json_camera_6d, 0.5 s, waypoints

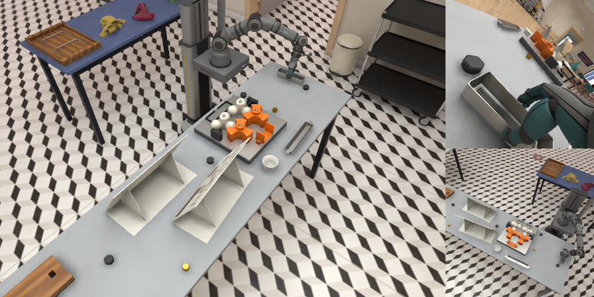R 440 -473 2149, 0 66 75, -57 62 -54, 42, tips 13 10 105, 20 65 106, 5 64 105. Base. Camera 1334, 1 -66 -75
{"arm": {"position": [0.440, -0.473, 2.149], "rotation": [0.823, 0.429, -0.372, -0.568, 0.617, -0.545], "gripper": 0.042, "thumb": [0.013, 0.010, 0.105], "index": [0.020, 0.065, 0.106], "middle": [0.005, 0.064, 0.105]}, "base": [0.000, 0.000, 0.000]}

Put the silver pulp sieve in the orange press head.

{"arm": {"position": [0.440, -0.498, 2.121], "rotation": [0.817, 0.348, -0.460, -0.567, 0.634, -0.526], "gripper": 0.026, "thumb": [0.014, 0.025, 0.103], "index": [0.019, 0.058, 0.105], "middle": [0.005, 0.055, 0.103]}, "base": [0.000, 0.000, 0.000]}
